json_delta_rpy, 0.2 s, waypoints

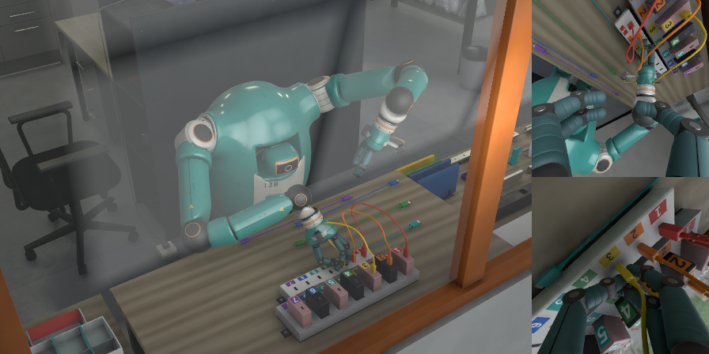R 514 -52 47, 49 26 -83, 43 76 49, 0, tips 0 0 137, 12 15 146, -12 -9 139. L 445 51 293, -23 -37 -90, 69 -71 12, 36, tips 0 27 130, 12 -26 131, -12 -26 131. Base. Camera 1536 -898 1233, -71 43 -55, 54 84 -4

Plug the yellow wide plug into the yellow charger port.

{"right": {"position": {"x": 0.2, "y": 2.9, "z": -10.6}, "rotation": {"roll": -0.6, "pitch": 0.9, "yaw": 0.0}, "thumb": {"thumb_x": 0.0, "thumb_y": 21.4, "thumb_z": -14.7}, "index": {"index_x": 0.0, "index_y": -33.5, "index_z": -17.2}, "middle": {"middle_x": 0.0, "middle_y": -14.9, "middle_z": -10.6}}, "left": {"position": {"x": -3.0, "y": 6.8, "z": -2.3}, "rotation": {"roll": 1.4, "pitch": -2.2, "yaw": -3.9}, "grip": 0.24, "thumb": {"thumb_x": 0.0, "thumb_y": -4.6, "thumb_z": -1.5}, "index": {"index_x": 0.0, "index_y": 2.9, "index_z": -1.5}, "middle": {"middle_x": 0.0, "middle_y": 4.0, "middle_z": -1.5}}}
